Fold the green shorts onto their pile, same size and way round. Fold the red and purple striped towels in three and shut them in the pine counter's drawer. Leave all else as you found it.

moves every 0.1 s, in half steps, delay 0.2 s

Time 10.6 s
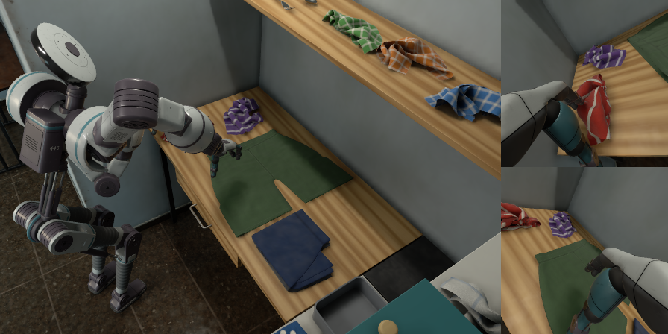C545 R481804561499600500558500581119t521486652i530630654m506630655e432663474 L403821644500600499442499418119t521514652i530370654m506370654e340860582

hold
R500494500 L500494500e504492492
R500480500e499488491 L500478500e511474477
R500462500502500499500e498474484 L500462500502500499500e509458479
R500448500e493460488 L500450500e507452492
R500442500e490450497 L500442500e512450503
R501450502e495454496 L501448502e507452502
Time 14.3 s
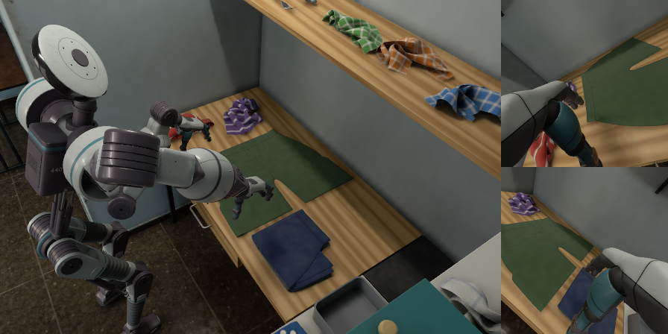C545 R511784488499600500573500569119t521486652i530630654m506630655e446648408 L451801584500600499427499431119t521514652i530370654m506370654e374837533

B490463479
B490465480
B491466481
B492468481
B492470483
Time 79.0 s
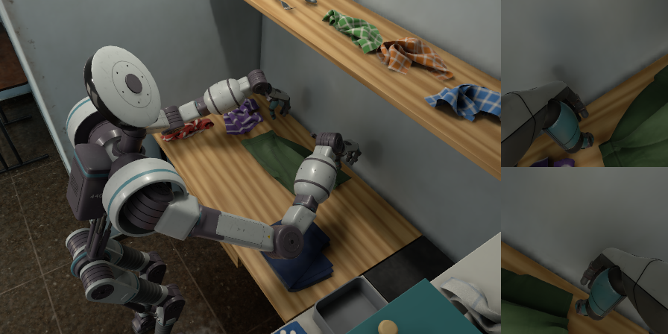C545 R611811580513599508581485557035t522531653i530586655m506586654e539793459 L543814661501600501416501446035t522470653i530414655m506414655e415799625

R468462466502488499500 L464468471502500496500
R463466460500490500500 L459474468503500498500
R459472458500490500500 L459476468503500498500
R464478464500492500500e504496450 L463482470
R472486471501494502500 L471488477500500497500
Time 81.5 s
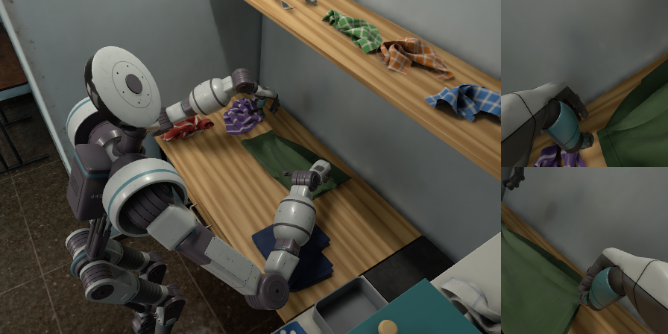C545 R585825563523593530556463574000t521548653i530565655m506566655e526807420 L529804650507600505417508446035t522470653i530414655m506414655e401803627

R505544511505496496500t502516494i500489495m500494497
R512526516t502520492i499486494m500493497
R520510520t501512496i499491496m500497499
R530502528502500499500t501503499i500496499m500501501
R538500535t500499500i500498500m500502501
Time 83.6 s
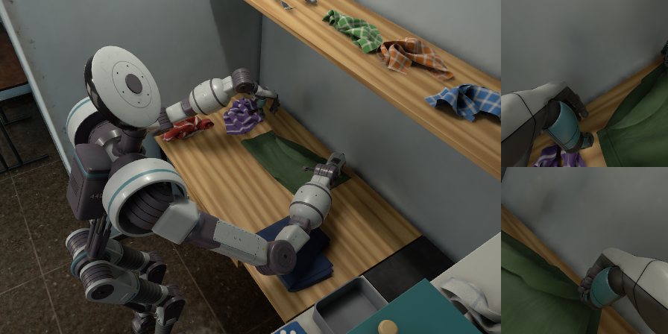C545 R607836592522591536548458577000t519553652i529562655m506560652e533803449 L529804650507600505417508446035t522470653i530414655m506414655e401803627

R494500495 L492500496 B504500500
R489502491e501500487 L487500492 B507500500
R484504492 L486502491 B510500500
R480502490 L482502489 B512500500
R478502486 L478502486 B513500500
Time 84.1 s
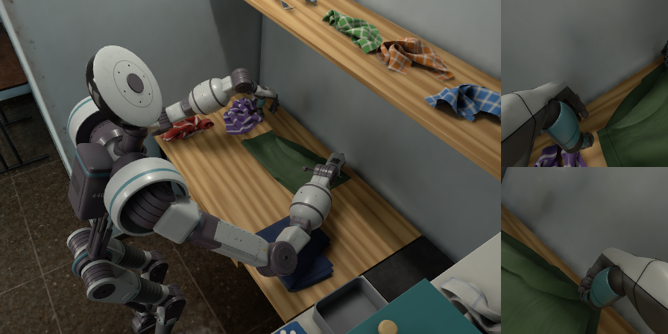C545 R607836591522591536548458577000t519553652i529562655m506560652e534803448 L529803650507600505417508446035t522470653i530414655m506414655e401803628

R478500484 L477500485 B514499500
R474500482 L474500482 B515499500
R475500483 L474502482 B515500500
R477502485 L477502485 B514500500
R476502488 L478502486 B513500501
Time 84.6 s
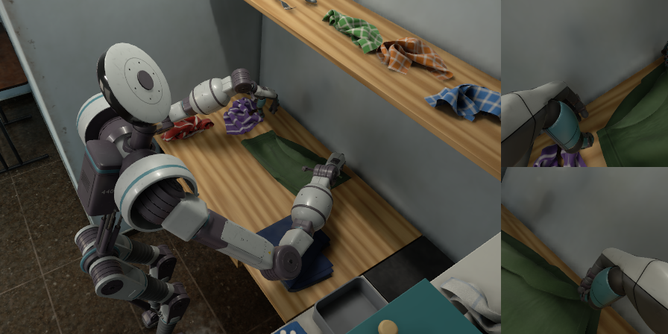C545 R607836591522591536548458577000t519553652i529562655m506560652e537806446 L529804650507600505417509446035t522470653i530414655m506414655e401805631

R482498489 L481500487 B511500501
R485500489 L485498489 B509500500
R489502491 L490500493 B506500500
R493500498 L494500495 B503500500
hold
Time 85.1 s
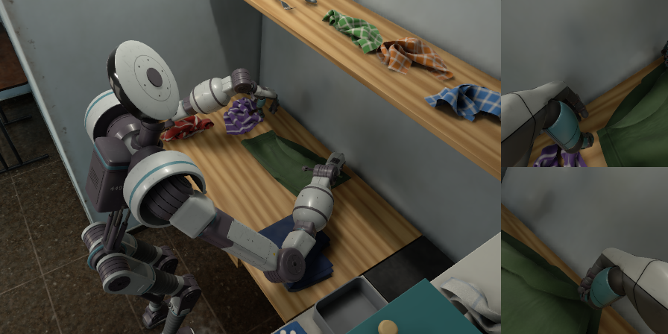C545 R607836591522591536548458577000t519553652i529562655m506560652e541808445 L529804650507600505417508445035t522470653i530414655m506414655e401806635

R497498500
hold
hold
hold
L503500490500508500500t500502500i500498500m500498500
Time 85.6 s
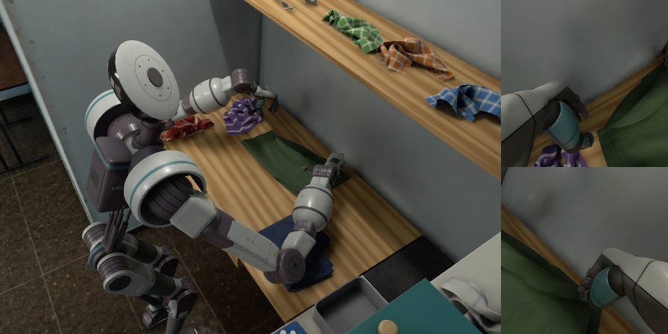C545 R606836591522591536548458577000t519553652i529562655m506560653e541809445 L528804650507600505417508445035t522470653i530414655m506414655e401806635

L504500478501516502500t500506500i500495500m500494500
L505502466500526503500t500508500i500492500m500492500
L508504460500532503500t500507500
L508506457500534503500
L510510456500534503500
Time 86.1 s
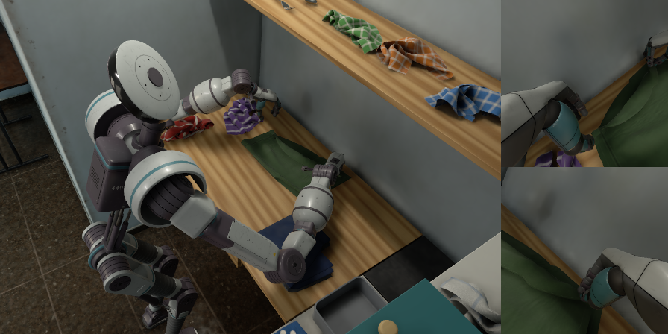C545 R606836591522591536548458577000t519553652i529562655m506560652e541809445 L529804644506600504409507458048t521476653i530408655m506407655e401805636

L510510456498534501500
L510512456498534501500
L510512456500534503500
L511514455500534503500
L513516456500534503500
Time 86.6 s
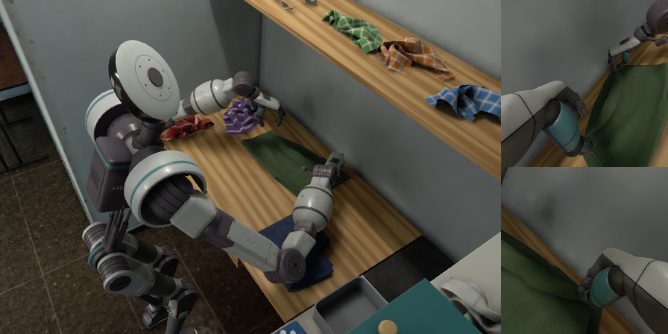C545 R606836591522591536548458577000t519553652i529562655m506560652e541809445 L532807632505600502401505489052t521478653i530406655m506406655e402805636

L513516456500534503500
L511518455498534504500
L511520455497534502500
L513520456498534501500
L513520456500534503500
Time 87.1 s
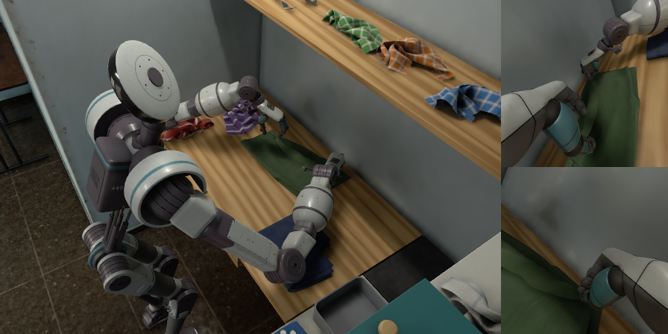C545 R606836591522591536548458577000t519553652i529562655m506560652e541809445 L535811620503600501402502521052t521478653i530406655m506406655e406805636

L514520455500534503500
L516522454500534503500
L514522455500534503500
L513522453500534503500
L516526451500532503500
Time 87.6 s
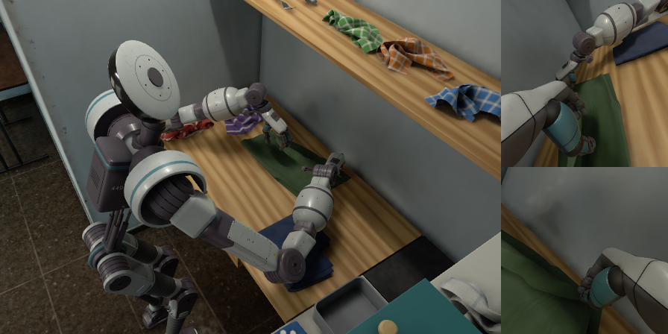C545 R606836591522591536548458577000t519553652i529562655m506560652e541809445 L538817607501600501414501551052t521478653i530406655m506406655e413805634

L518530447498532501500
L519534444498534501500
L518540450500534500500
L512546466500528500500
L507550482500522500500
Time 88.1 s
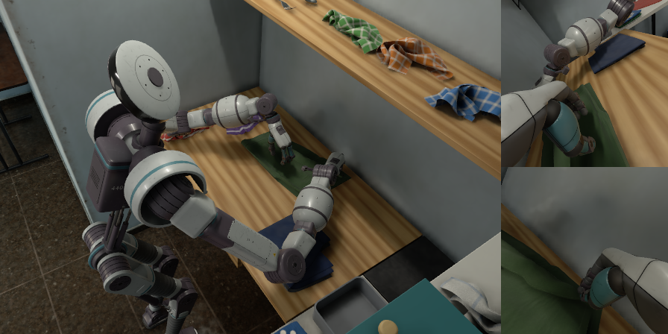C545 R606836591522591536548458577000t519553652i529562655m506560652e541809445 L542824595500600500432500573052t521478653i530406655m506406655e422807630

L501548494500512500500
L499540498500504500500
L500522500
hold
L500500500
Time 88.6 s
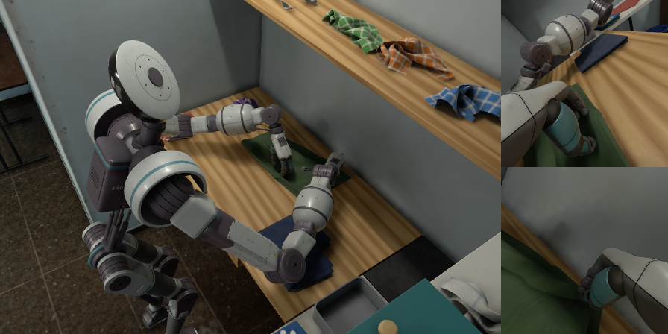C545 R606836591522591536548458577000t519553652i529562655m506560652e541809445 L543837589500600500445500584052t521478653i530406655m506406655e425809626

hold
L500502500
L500504500
L500506500
L500506500
L500506500
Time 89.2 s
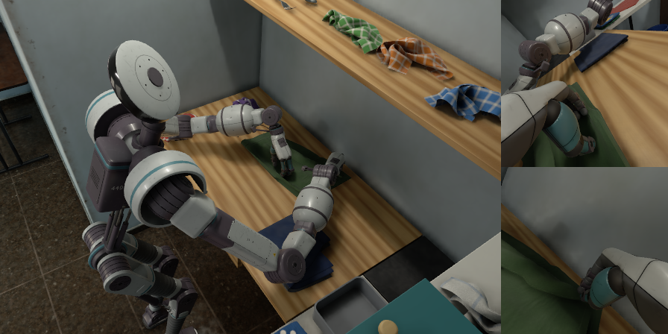C545 R606836591522591536548458577000t519553652i529562655m506560652e541809445 L543837589500600500445500584052t521478653i530406655m506406655e425810626

L500508500
L500508500
L500508500
L500508500
L500508500
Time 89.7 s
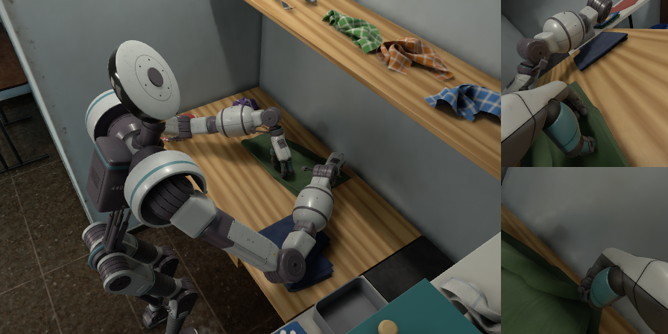C545 R606836591522591536548458577000t519553652i529562655m506560652e541809445 L544839589500600500445500584052t521478653i530406655m506406655e425810625

L500506500
L500506500
hold
Li500500499m500499500
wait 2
Lt500499500
hold
R506500501 L500506500i500500501
R510502500502502499500
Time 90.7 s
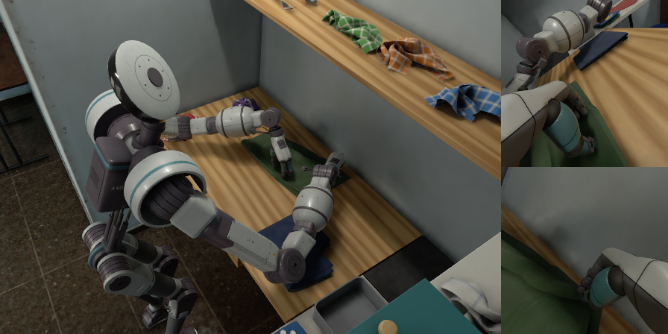C545 R606836591522591536548458577000t519553652i529562655m506560652e541809445 L544840589500600500445500584052t521479653i530406654m506406654e425811625

R512502499
R510502500500502500500 L500508500
R513500501500502500500
R513502501502502499500 Lt500499500m500498500
R513502501502502499500
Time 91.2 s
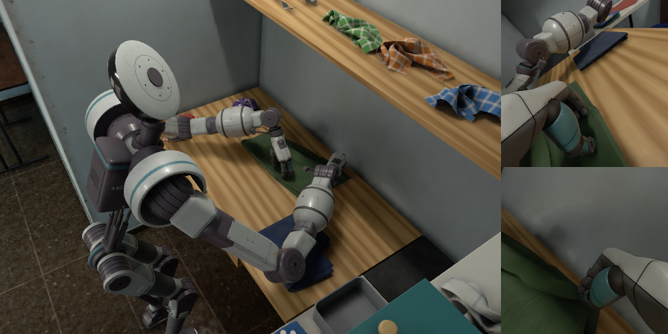C545 R608836591523590536549457576000t519553652i529562655m505560653e541809445 L544840589500600500445500584052t521479653i530406655m506406654e425811625

R513504501502502499500 Li501499500
R513502501 Lm500499501
R513502501500502500500
R513502501502504499500 L500506500t500498500
R512502499
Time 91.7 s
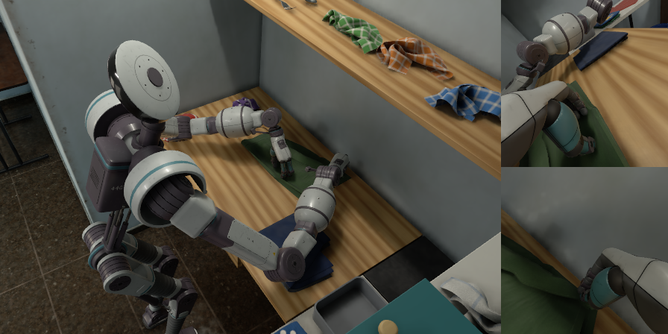C545 R612837591524590537550456575000t519553652i529562655m505560653e541809446 L544840589500600500445500584052t521479653i530406654m506406654e425811625

R512502499
R514500499500502497500 Li500499500
R513504501 L500508500t500499500
R511504502500502500500
R511502502500502500500
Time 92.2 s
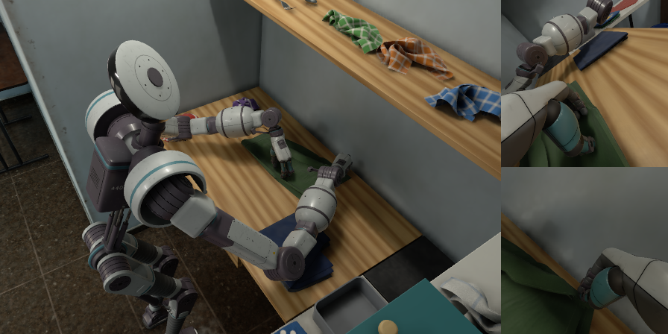C545 R615837591526589537551455573000t519553652i529562655m505560653e541809447 L544840589500600500445500584052t521478653i530406654m506406655e425811625

R512502499502504499500
R512502499
R510504500502502499500 Li499499501
R513502501 Lt500500501
R513504501502502499500
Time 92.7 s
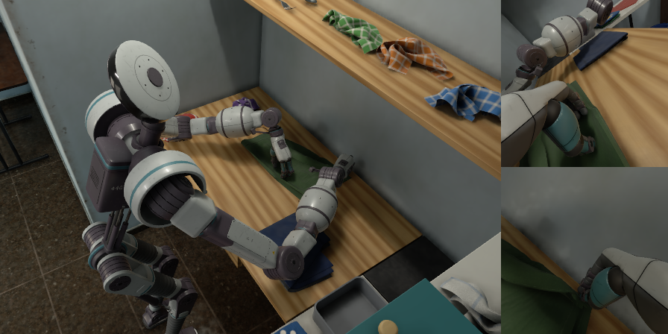C545 R618837591527589537552454572000t519553652i529562655m505560653e540810448 L544840589500600500445500584052t521478653i530406654m506406655e425811625

R510500503 Li500499500
R504502502 Lt500500499
hold
L500506500m500499500
hold
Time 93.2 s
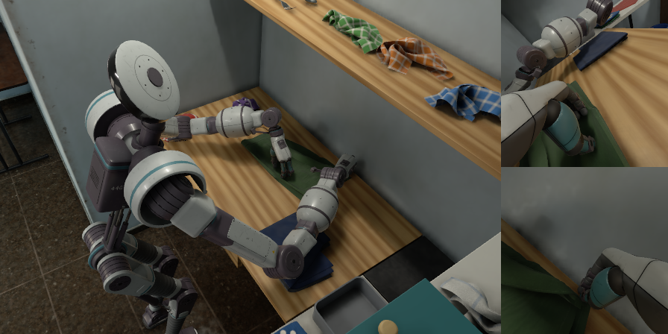C545 R620837592528588538553453571000t519553652i529562655m505560653e540810450 L544840589500600500445500584052t521478654i530406655m506406655e425811625

L500508500
hold
R502494499
R505480496498496501500
R505462494498492501500 Li501499500
R501452492500488500500
R494456492498484501500
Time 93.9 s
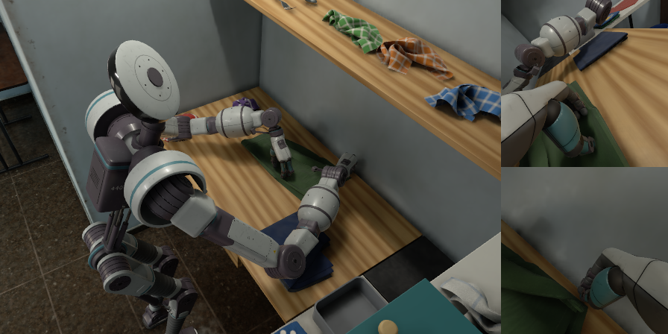C545 R621834591528588538552453572000t519553652i529562655m505560653e541808449 L544840589500600500445500584052t521478653i530406655m506406654e425811625

R491462494497482502500
R483470497495480504500t504515494i500490495m501499499
R471474501495478504500t503510496i501493496m500501500 Li500499500
R461476504495478504500t502507497i501495497m500501500
R450480506495478504500t501501499i500498499m499502501e521466487
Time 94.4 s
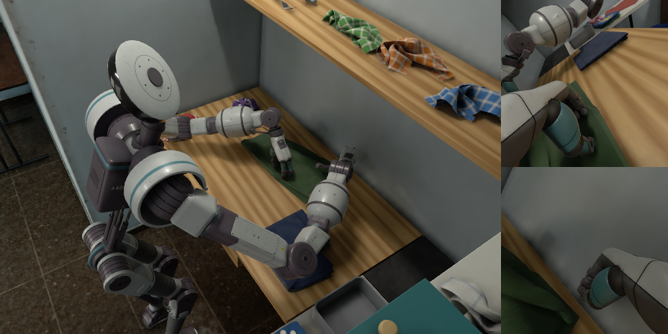C545 R617824589521590539540456580000t520553652i530563655m506561653e549797443 L544840589500600500445500584052t521478653i530406655m506406654e425811625

R440484509494478505500t500497500i499500500m499503501 Lt500500501
R431486513494480505500i500501500
R429492515495482504500 Lm500499501
R438496513495484504500i500499500m501500500
R457498509497488502500t502509497i499493498m501496499
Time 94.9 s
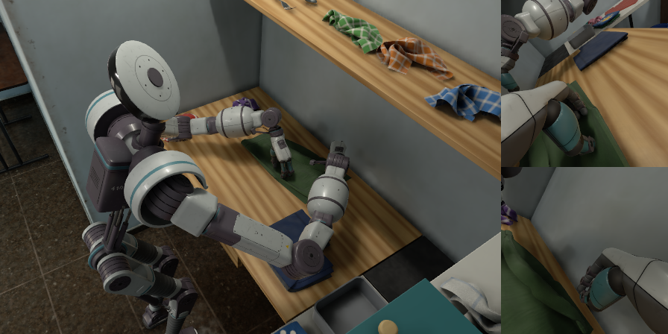C545 R601819591512592538525461589000t519551651i531565655m505564654e554790440 L544840589500600500445500584052t521478654i530406654m506406654e425811625

R479500505t503520492i499486494m501493497
Rt504524490i499484493m501492496
Rt503515494i499490496m501495498 Lt501501499
Rt501506497i498496498m500498499 Lm500499500
Rt500499500i497501500m499500500
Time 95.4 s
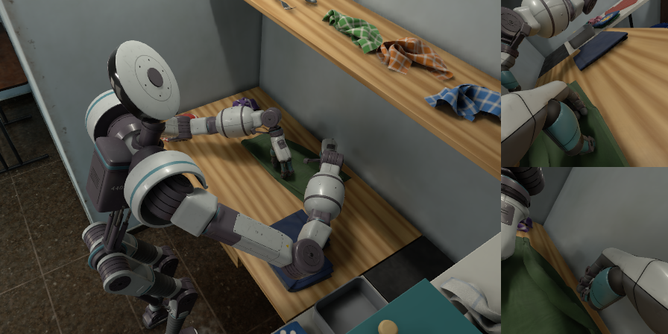C545 R593819593508593537519463591000t520555650i534561653m505562653e554790440 L544840589500600500445500584052t521478654i530406654m506406655e425811625

Rt500495501i499503501m500501500 Li500499501
L493506498
L488506494
L485506489i500499500
R500500500t501509498i499494498m500497499 L485506489
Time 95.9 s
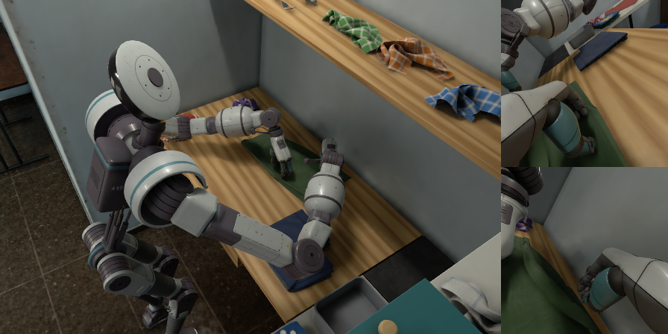C545 R593819593508593537519463591000t519551651i532565655m505564654e554789440 L543840589501600500445500584052t522479653i530406655m506405654e424811625

Rt503520493i498486494m501493497 L483506490t500500501
Rt504524490i498484492m501492496 L483504490
Rt503515494i499490495m501495497 L483504490
Rt501507497i498496498m500498499 L483506490
Rt500499500i497501501m499500500
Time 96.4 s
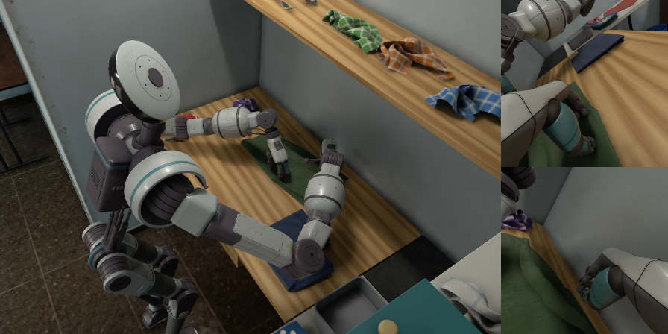C545 R593819593508593537519463591000t520555650i534561653m506563654e554789440 L539840587501600500445500584052t521478654i529406655m506405655e421812625

Rt500495501i498503501m499501500 L495506496
Li501499500
Ri500501500
Rm501500500
R497500500t501502500i500499500 L499504498t501500499
R491502494503500500500t501494501i500506501m500507501
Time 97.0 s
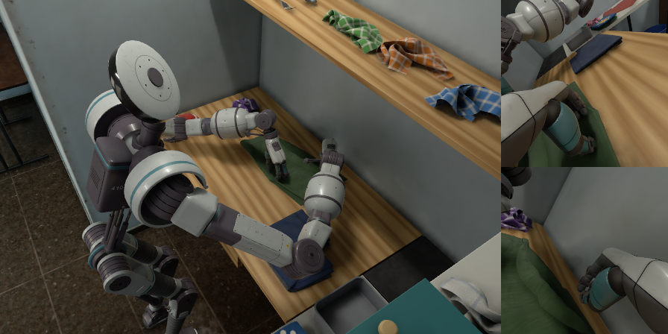C545 R593819593508593537519463591000t519550651i531565655m505564654e554789440 L538840585501600500445500584052t521478654i530406655m506405655e419813625

R482504489506500498500t501482502i499518502m500514501
R474508484509500499500t501477502i499520501m500519501
R471508484512500499500i499518500m500514500 Lm500501500
R473512483510500497500i500509499m500512500
R474514484510500497500i500504499 Li500500499
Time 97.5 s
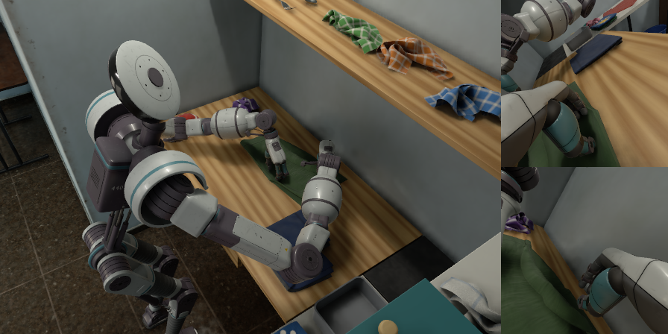C545 R589819591509591540519459589023t521535653i531580656m505577655e552792436 L537840585500600500445500584052t521478653i530405655m506405655e419813625

R475516489513500498500i499500499m500504500 Lt501500501
R480518490513500498500 Lm500499500
R484518492510498497500 Li500500501
R488520494510498497500
R492520499509500499500
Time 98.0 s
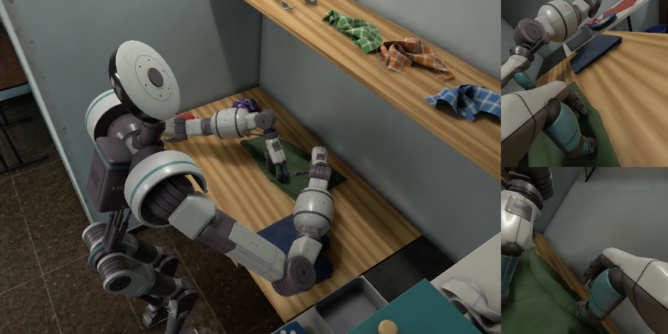C545 R583823588511586550518449584042t521527653i530588655m505589655e546798428 L537840585500600500445500584052t521479653i530406654m506406654e419813625

R494524499507500500500
R498528501
R501534502
R502532506
R502526506
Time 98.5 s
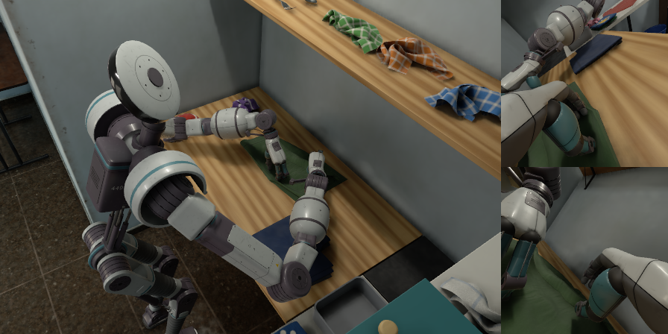C545 R581829587512582556517443580042t521527653i530588655m505589655e543801425 L537840585500600500445500584052t521478654i530406655m506406654e419813625

R501516509
R503506510 Lm501500501
R503502518t501501500
R505502524 Lt501499499
R507502530
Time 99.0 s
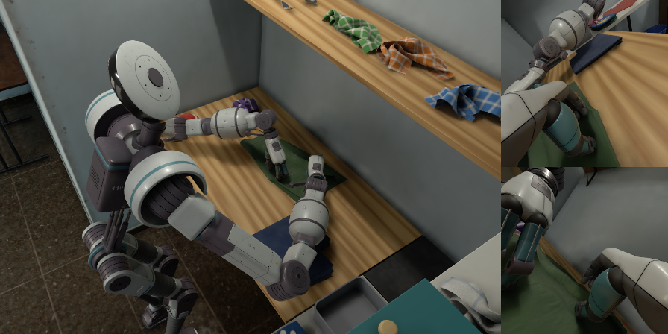C545 R581834589512582556517443580042t521527653i530588655m505589655e543802428 L537840585500600500445500584052t521478654i530406655m506406654e419813625

R507502530 Li501499500
R506500528 Lt501500500
R505500521
Lm500499499
R501502502
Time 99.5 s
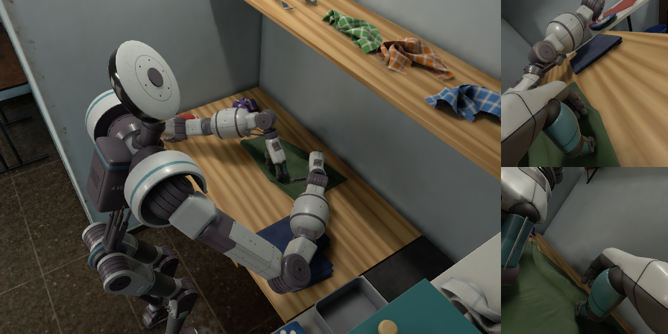C545 R582834596511582556517443580041t522527653i530588655m505589655e544803435 L538840585501600500445500584051t522478653i530406655m506406655e419813625

Lm499500500
Lm499500500
Rt499500500 Lt500500501
hold
Li499500500
R500504500
R501506502t500501500i500499500m500499500 Lt500501500
R501508502t500505499i500496499m500498499 Lm500500501
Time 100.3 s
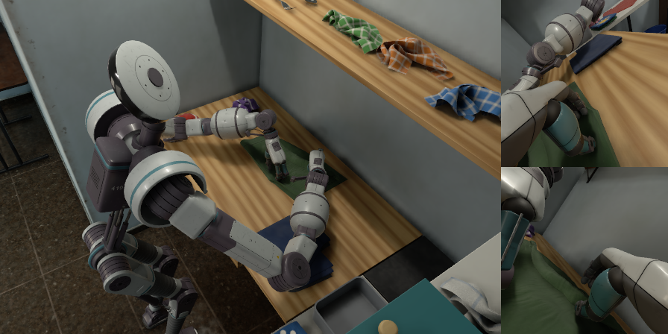C545 R583834597511582556517443580041t521528653i530588655m505589655e544803436 L537840585500600500445500584052t521478654i530406655m505406654e419813625

Rt500501500i500499500m500499500
Rt500502500i500497500m500496500 Li501500500m501500501
R500504500t500504500i500497500m500498500
R501506502t500499500i501500500m500499500
R500506503t500501500i500498500m500497500
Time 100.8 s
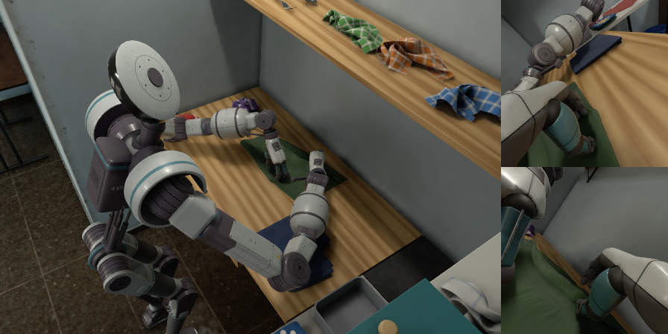C545 R583835597512582556517443580035t522531653i530586654m505587654e544804436 L537840585500600500445500584052t521478654i530406654m505406655e419813625

Rt499502500i500496500m500495500 Lm500499500
R500506500t499502501 Lt501501499
R501506502t500502501i500496500m500495500
R501506502t500502500i500496500m500495500 Lm500499500
Rt499503500i500496500m500495500
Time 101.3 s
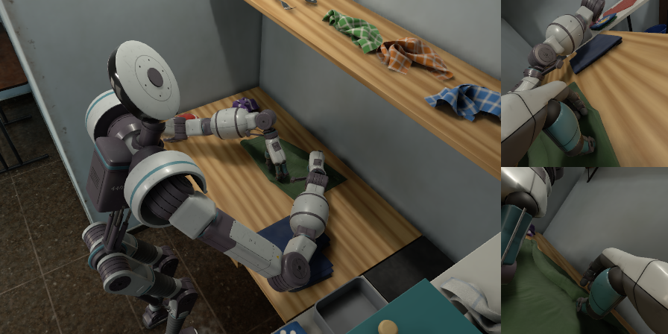C545 R583836597511582556517443580026t522535653i530581654m505581654e544804436 L537840585500600500445500584052t521478653i530406654m506406655e419813625

R501506502t499503500i500496500m500495500
R501506502t499503500i500496500m500496500 Lt500500501
R500506503t499503500i500496500m500495500
R498506501t500503500i500495500
Ri500495500m500495500 Li500499501
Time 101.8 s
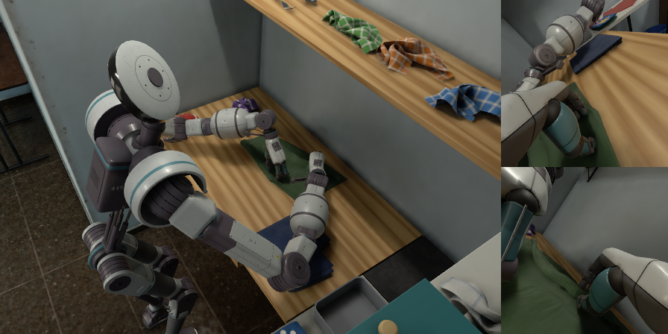C545 R583837597511582556517443580014t522540653i530575654m506574654e544804436 L537840585500600500445500584053t522479653i530406654m506406654e419813625

R501506502t500503501i500495500m500495500
Ri500495500m500495500
Rt500503500i500495500m500495500
Rt499505500i500494500m500494500
Rt499505500i500494500 Li500499500
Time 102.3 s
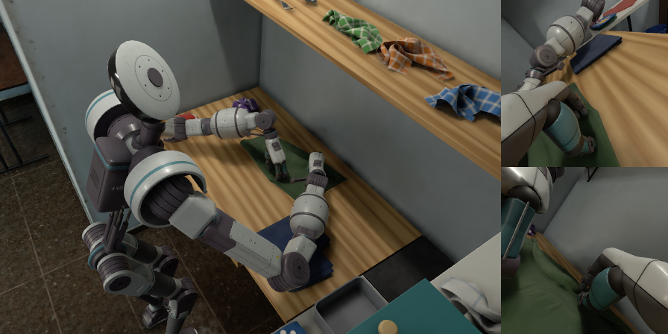C545 R583837597511582556517443580002t522545653i530568655m505567655e544804436 L537840585500600500445500584052t521478653i530406655m506406655e419813625

Rt499504500i500494499
Rt501515495i499489496m501493497 Lt500500499
Rt502526490i499481493m501490495 Li500499500
Rt503534485i498475489m501488493 Li500499499
hold
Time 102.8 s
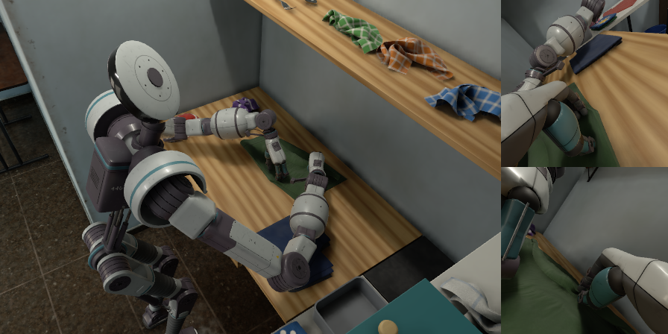C545 R583837597511582556517443580000t522546654i530565656m505562655e544804436 L537840585500600500445500584052t521478653i530406655m506406655e419813625

Rm502491495 Lt500500501
hold
hold
R499494498500502500500t503530487i497477490m501492496
R496482495t502517492i497492496m500502498 Lt501500500
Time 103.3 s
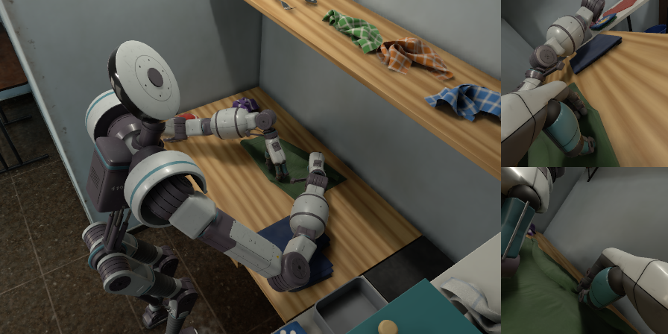C545 R583837598512582556517443580000t522549653i532564655m506559654e544804436 L537840585500600500445500584052t521478653i530405654m506406654e419813625

R497472492500502500500t501494498i499510499m500512499 Li500500501
R500464490502504499500t500479500i500521500m500525501
R501468487t500476501i500521500m500522501
R501476484500504500500t500483501i500517499m500517501
R504486485500504500500t500494500i500506499
